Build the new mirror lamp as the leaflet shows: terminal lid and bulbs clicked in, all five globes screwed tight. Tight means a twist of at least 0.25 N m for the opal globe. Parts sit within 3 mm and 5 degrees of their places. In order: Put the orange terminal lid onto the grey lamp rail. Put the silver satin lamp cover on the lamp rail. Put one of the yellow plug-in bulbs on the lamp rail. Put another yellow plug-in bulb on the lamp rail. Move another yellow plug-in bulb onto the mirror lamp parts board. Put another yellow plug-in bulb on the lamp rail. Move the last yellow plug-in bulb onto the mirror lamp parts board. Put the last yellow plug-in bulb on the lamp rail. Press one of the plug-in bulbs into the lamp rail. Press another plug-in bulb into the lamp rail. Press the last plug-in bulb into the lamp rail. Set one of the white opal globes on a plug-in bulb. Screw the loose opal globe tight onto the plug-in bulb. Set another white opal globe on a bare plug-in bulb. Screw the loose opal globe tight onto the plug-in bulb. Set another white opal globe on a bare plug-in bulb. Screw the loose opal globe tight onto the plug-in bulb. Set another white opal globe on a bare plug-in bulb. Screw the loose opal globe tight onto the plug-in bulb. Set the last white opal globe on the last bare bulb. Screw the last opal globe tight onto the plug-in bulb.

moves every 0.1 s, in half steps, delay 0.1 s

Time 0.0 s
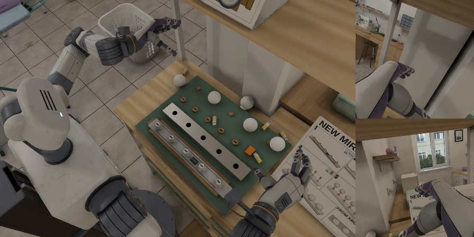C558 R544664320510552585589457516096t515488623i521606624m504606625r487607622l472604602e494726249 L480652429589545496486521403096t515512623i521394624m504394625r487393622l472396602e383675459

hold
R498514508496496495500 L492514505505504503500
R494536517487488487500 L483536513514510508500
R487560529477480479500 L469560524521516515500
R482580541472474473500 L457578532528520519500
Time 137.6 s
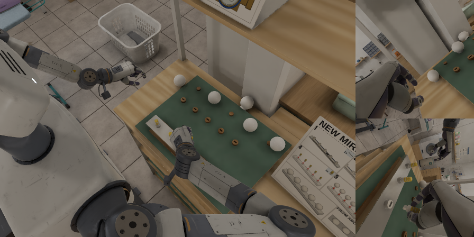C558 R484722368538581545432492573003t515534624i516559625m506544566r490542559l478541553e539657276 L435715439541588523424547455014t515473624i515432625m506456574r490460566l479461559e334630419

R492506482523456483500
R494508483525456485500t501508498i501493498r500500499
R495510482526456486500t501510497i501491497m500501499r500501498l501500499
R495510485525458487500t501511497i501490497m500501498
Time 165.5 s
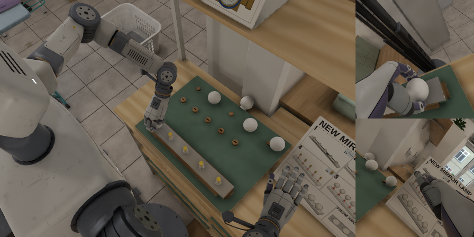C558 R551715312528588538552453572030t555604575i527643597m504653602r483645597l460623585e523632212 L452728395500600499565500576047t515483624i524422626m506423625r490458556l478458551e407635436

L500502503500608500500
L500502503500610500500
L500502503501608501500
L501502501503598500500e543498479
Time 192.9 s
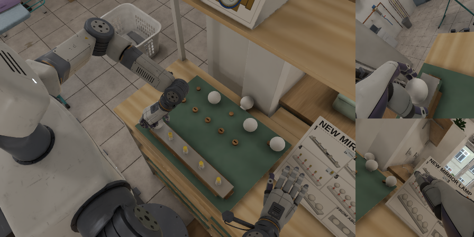C558 R551715312528588538552453572030t555604575i527643597m504653602r483645597l460623585e523632212 L451730395500600499599500513072t515497624i524410625m506410625r490460563l478460557e415646431

L500480500r500500502
L500460500
L507446501503492494500l501501501
L520446499505478486500
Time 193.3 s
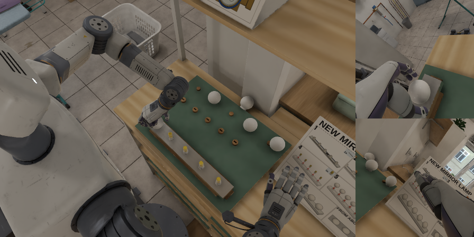C558 R551715312528588538552453572030t555604575i527643597m504653602r483645597l460623585e523632212 L451725395500600499599500513071t515496624i524410626m506410625r490460566l478460559e415644432

L538452500509460473500
L554460500512442460500e464474516
L564468501512428454500
L568474502509422451500
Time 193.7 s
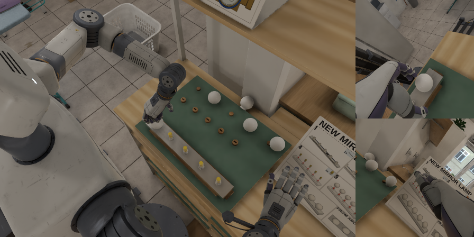C558 R551715312528588538552453572030t555604575i527643597m504653602r483645597l460623585e523632212 L460715395518598508590480539071t515496624i524410626m506410625r490460566l479461559e409638435

L567480504502420456500
L565486505494418459500
L563494508485414462500e460516502
L560500511481416464500
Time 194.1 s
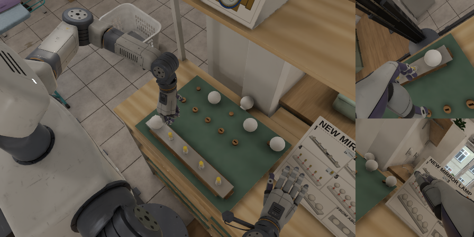C558 R551715312528588538552453572030t555604575i527643597m504653602r483645597l460623585e523632212 L474710396537589528544457579071t515496624i524410626m506410625r490460566l479461559e401639436

L557502514477416466500
L553502519473416467500
L549502523469416469500
L547502526466418472500
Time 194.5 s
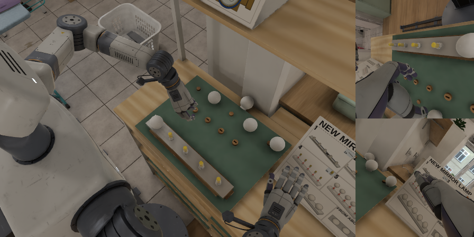C558 R551715312528588538552453572030t555604575i527643597m504653602r483645597l460623585e523632212 L487710400537585537479469593071t515496624i524410626m506410625r490460566l479461559e394644436

L544502529463418472500
L541504532462420474500
L537510536460420472500
L533516538460420472500
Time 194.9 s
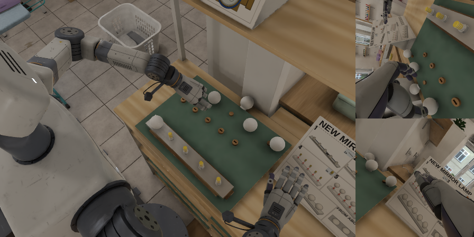C558 R551715312528588538552453572030t555604575i527643597m504653602r483645597l460623585e523632212 L496710406532588535426500567071t515496624i524410626m506410625r490460566l479461559e388654432

L528524541460420472500
L525532544460420472500
L519538544462422474500
L516538542466428475500
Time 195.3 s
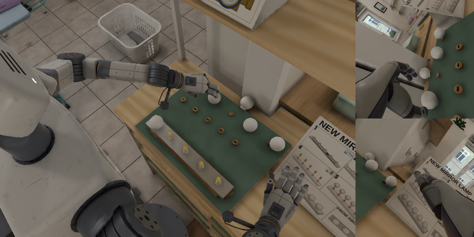C558 R551715312528588538552453572030t555604575i527643597m504653602r483645597l460623585e523632212 L503714414532591526405529512071t515496624i524410626m506410625r490460566l479461559e384673421

L512532535472442480500
L508526526481456485500
L505518515490474493500
L502510504497488497500
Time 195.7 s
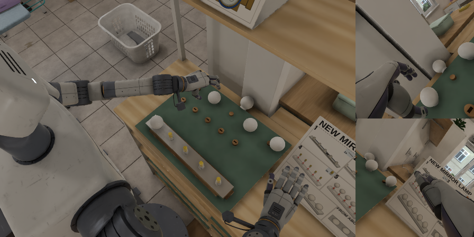C558 R551715312528588538552453572030t555604575i527643597m504653602r483645597l460623585e523632212 L506720421535591520415540465071t515496624i524410626m506410625r490460566l479461559e385689405

hold
hold
L501502501499500501500
L509508505493500510500
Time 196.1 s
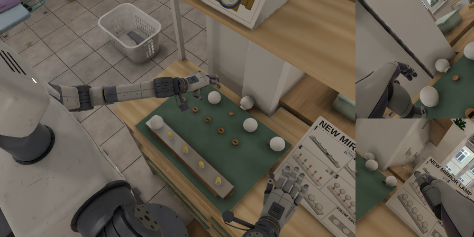C558 R551715312528588538552453572030t555604575i527643597m504653602r483645597l460623585e523632212 L506721422536591520418541460071t515496624i524410626m506410625r490460566l479461559e385691402

L515514511487498520500
L520518513483498528500
L522520514483498531500e558472531
L522520514483500531500e562470527
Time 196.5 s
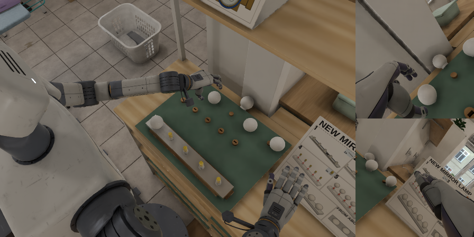C558 R551715312528588538552453572030t555604575i527643597m504653602r483645597l460623585e523632212 L508724423524596513414527457071t515496624i524410626m506410625r490460566l479461559e392688406

L520520513483500528500e562474518
L516528509487500523500
L510538507491498516500
L506542503495498509500
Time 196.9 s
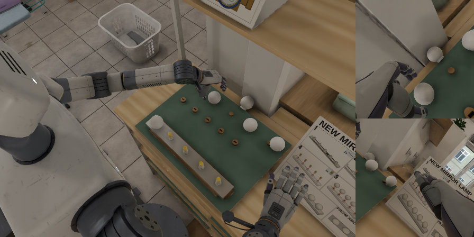C558 R551715312528588538552453572030t555604575i527643597m504653602r483645597l460623585e523632212 L512729426504600502411504455071t515496624i524410626m506410625r490460566l479461559e405683410

L501538501
L500522500
hold
hold
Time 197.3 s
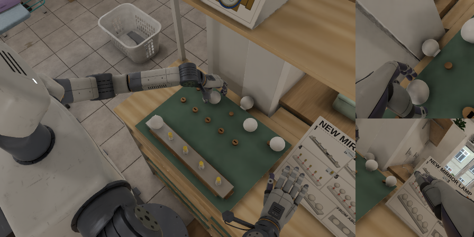C558 R551715312528588538552453572030t555604575i527643597m504653602r483645597l460623585e523632212 L512736426500600500411500454071t515496624i524410626m506410625r490460566l479461559e408683408

Lt500494500i500505500m500506500
Lt500488500i500511500m500512500
Lt500488500i500511500m500512500
Lt500489500i500512500m500512500
Lt500502500i500505500m500505500
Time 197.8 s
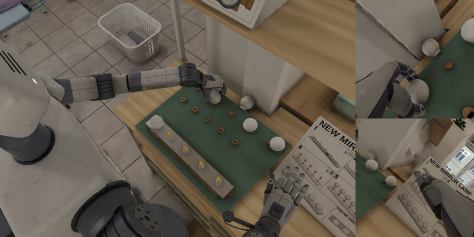C558 R551715312528588538552453572030t555604575i527643597m504653602r483645597l460623585e523632212 L512736426500600500411500454052t515487624i524420626m506421625r490460566l479461559e408683408

Lt500499500i500501500m500501500
Lt501491499i499502499m500502499r500500498l500500499
Lt501483498i499504499m500504498r500500497l500500497
L500498500t501483498i499506499m500506498l501500497
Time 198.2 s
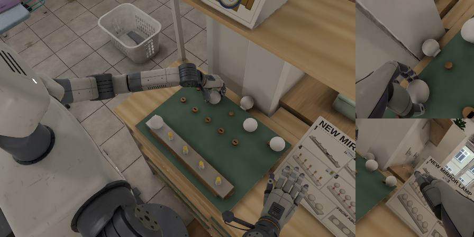C558 R551715312528588538552453572030t555604575i527643597m504653602r483645597l460623585e523632212 L512736426500600500411500454051t515488625i524423626m506423626r490460566l479461559e408683408

L500484500t501483498i499509499m500509498r500500497
L500466500r500500497l501499498
L500460500l500500498
L500466500r500500497l500500498
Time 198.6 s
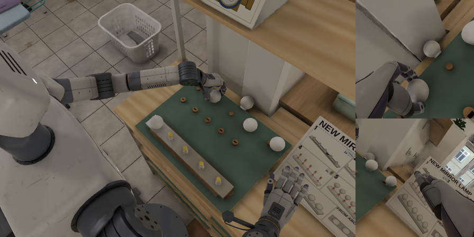C558 R551715312528588538552453572030t555604575i527643597m504653602r483645597l460623585e523632212 L512733426500600500411500454047t515485624i524423625m506424625r490460562l479461556e407683409

L500480500r500500497l500500498
hold
Lr500499497l500499498
hold
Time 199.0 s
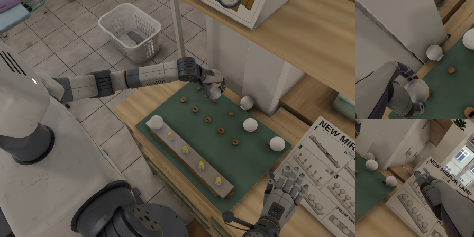C558 R551715312528588538552453572030t555604575i527643597m504653602r483645597l460623585e523632212 L512728426500600500411500454047t515485625i524423625m506424625r490460559l479460553e407682410

L498498496
L484494482500496500500r500499499l500499499
L464490465500488500500
L445484445500482500500
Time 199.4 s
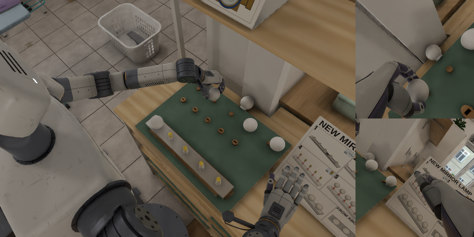C558 R551715312528588538552453572030t555604575i527643597m504653602r483645597l460623585e523632212 L510727423500600500412500452047t515485625i524423625m506424625r490459557l478459552e406682410

L431480430500478500500r499499499e447524484
L425478424500476500500
L421476423499474501500
L422476422499474501500
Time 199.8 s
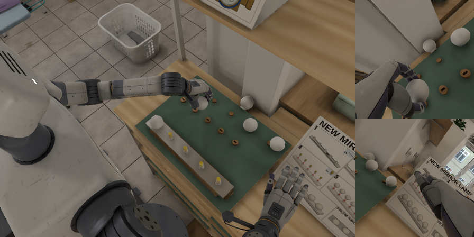C558 R551715312528588538552453572030t555604575i527643597m504653602r483645597l460623585e523632212 L495723409501600500421501438047t515485625i524423625m506424625r490458556l478459551e395688406

L422478422500476503500
L421478420500476503500
L424478423499474501500e471522463
L428480427499476501500e478518464
